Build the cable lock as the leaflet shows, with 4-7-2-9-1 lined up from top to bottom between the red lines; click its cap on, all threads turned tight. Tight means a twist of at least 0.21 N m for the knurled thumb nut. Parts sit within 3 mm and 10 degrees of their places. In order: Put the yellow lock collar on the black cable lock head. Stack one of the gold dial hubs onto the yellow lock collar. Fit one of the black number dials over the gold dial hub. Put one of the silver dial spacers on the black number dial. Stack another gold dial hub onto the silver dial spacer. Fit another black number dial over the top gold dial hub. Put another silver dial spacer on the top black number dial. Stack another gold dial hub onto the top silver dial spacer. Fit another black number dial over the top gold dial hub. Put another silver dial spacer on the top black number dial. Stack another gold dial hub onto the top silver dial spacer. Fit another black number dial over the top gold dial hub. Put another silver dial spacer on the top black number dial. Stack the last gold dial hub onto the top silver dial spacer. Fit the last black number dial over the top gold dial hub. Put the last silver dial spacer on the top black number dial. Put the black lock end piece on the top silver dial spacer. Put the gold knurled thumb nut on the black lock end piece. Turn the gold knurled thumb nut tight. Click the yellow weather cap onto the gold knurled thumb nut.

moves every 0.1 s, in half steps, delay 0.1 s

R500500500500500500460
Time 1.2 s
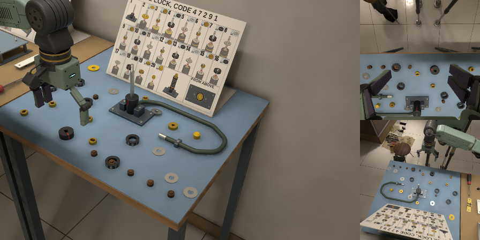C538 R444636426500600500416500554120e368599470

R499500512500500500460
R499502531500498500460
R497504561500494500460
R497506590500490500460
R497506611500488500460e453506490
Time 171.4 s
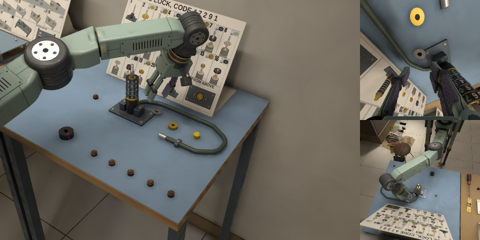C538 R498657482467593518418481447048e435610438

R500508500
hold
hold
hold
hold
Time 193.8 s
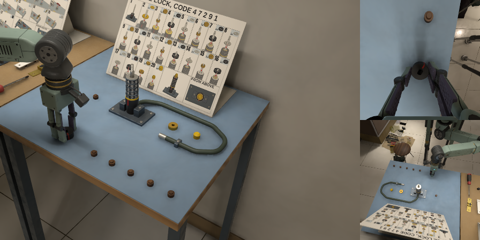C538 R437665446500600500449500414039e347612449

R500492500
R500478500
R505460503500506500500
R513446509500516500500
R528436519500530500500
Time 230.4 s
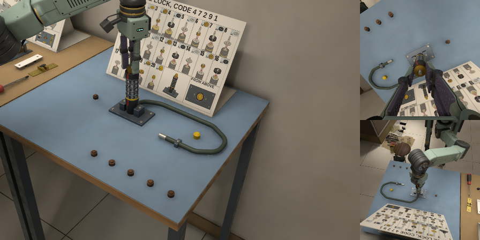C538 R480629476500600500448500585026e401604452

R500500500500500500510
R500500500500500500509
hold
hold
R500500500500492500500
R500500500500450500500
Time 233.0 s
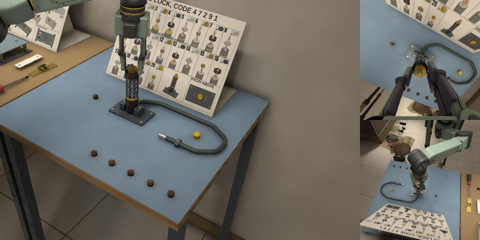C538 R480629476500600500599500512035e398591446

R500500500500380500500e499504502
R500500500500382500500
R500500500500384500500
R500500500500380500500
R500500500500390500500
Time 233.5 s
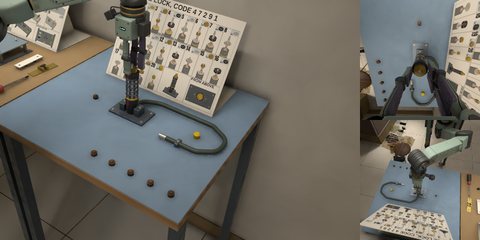C538 R480629476500600500531500595035e398588445

R500500500500432500500
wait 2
R500500500500500500500
hold
R500500500500500500485
hold
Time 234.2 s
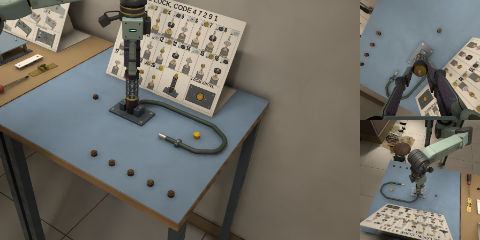C538 R480629476500600500490500600035e398587444

hold
hold
hold
hold
hold
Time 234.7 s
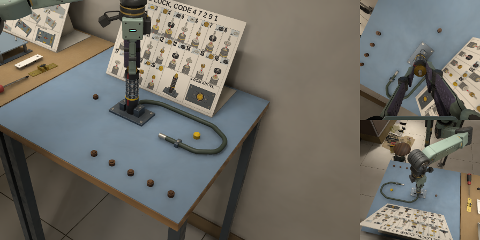C538 R480629476500600500491500600026e398587444

R500500500500500500490
R500500500500508500500
R500500500500550500500
R500500500500594500500
R500500500500614500500
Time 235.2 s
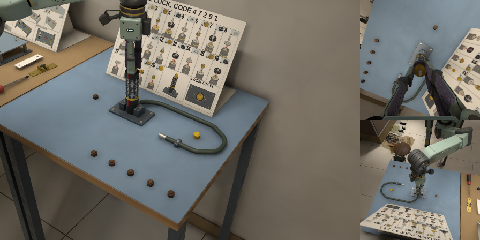C538 R480629476500600500527500596026e398588445

R500500500500618500500
R502500501500618500500
R502500501500618500500
R502500501498618499500
R502500501498618499500
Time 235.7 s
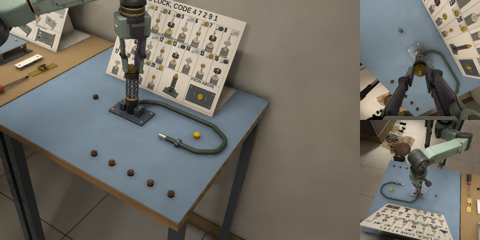C538 R480629476500600500598500518026e398594448

R502500501500618500500
R502500501500616500500
R502500501500618500500
R502500501500618500500
R502500501500618500500
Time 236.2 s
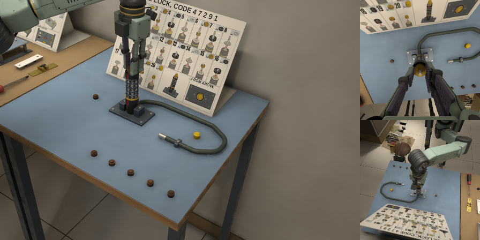C538 R480629476499600500560500420026e399598450

R503500499500618500500
R503500499500620500500
R501500498498618499500
R501500498498618499500
R501500498500618500500
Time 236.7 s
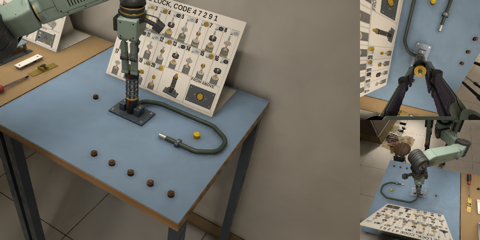C538 R480629476500600500453500411026e400602451

R501500498500616500500e498498499
R500500500500620500500
R500500500500618500500
R500500500500616500500e502504501
R500500500500618500500e498490496
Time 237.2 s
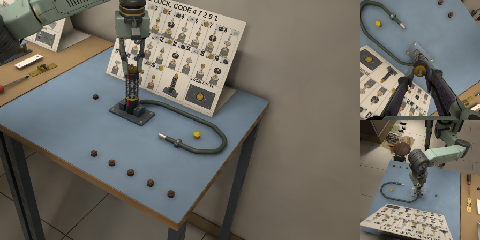C538 R480629476500600500400500503026e400603451

R500500500500614500500
R500500500500598500500
R500500500500582500500
R500500500500572500500
R500500500500566500500
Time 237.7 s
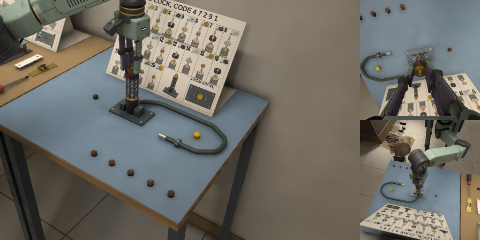C538 R480629476500600500437500578027e400603451

R502500501500550500500
R500500500502536501500
R500500500500522500500
R500500500500510500500
hold
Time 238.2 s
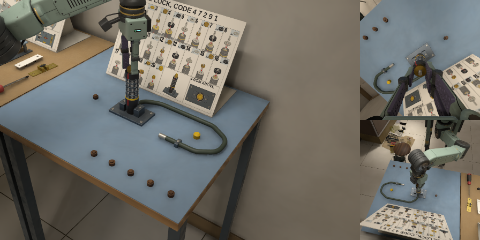C538 R480629476500600500461500592026e400604452

hold
R500500500500502500513
hold
hold
hold
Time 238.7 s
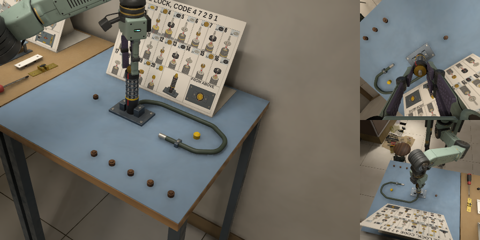C538 R480629476500600500462500592039e400604452

hold
hold
R500492500
R500476500
R511464495500498500500
R525464488500492500500
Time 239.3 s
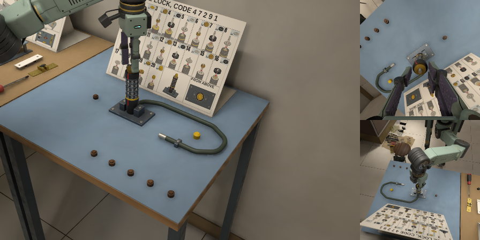C538 R481624475500600500461501592039e403601450

R547480476500488500500
R571502463502482501500
R587530457502476501500
R593556455500472500500
R588574456501468498500
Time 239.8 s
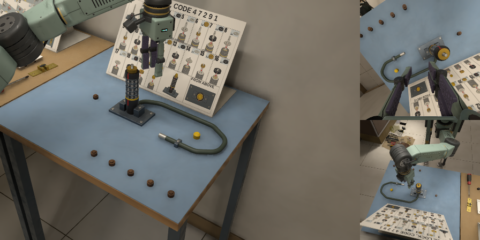C538 R500628466499600499445500583039e420602444

R585578456501468498500
R585582456501468498500
R587584457501468498500
R575578464501474498500
R559572470501482498500
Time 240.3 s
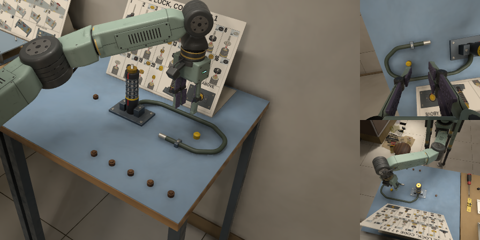C538 R523650454499600500423499564039e437612436

R537556481501488498500
R518540491
R507524497
hold
hold
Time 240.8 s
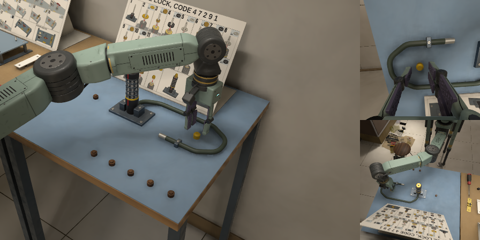C538 R528660451500600500420500560039e441616435

hold
R500500500
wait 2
R500516500498500499493
R502530501
R502532501
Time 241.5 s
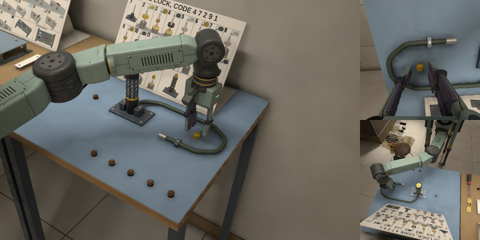C538 R528663451501600500420501560033e440618436

R500524500
R500512500
R500504500
hold
hold
hold
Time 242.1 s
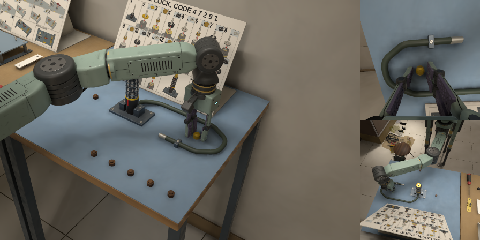C538 R528666451501600500420501560032e440620437

R500500500499500502482
hold
hold
hold
hold
R500500500501500498492
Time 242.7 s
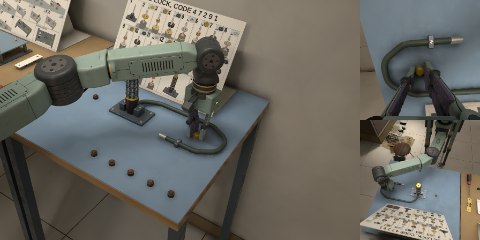C538 R528666451500600499420500560019e441620436

hold
hold
R500488500499500502504
R497470501
R486444507500498500500
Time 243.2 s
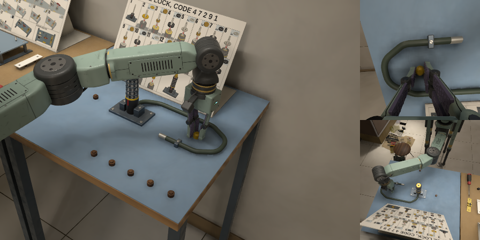C538 R528664451500600499420500560018e441618436

R466422518501494498500
R442414528500492500500
R423414539499492502500
R414418545499492502500
R408414547499490502500
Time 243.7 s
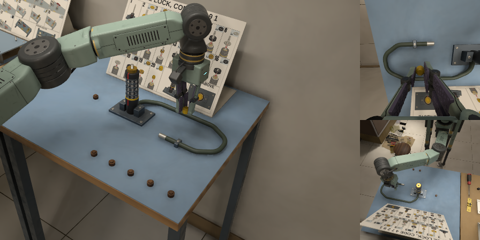C538 R514643459501600500416501555018e427607442

R407418545499490502500
R405422547499490502500
R408436547499492502500
R415456544499494502500
R429476537499496502500
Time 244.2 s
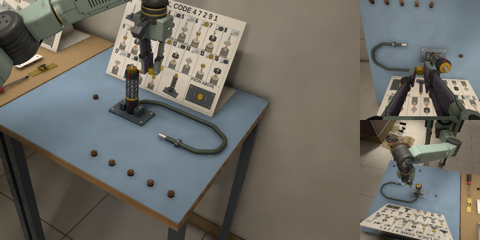C538 R489623471501600500412501548018e408598447

R452490525
R475498512
hold
R499502502
hold
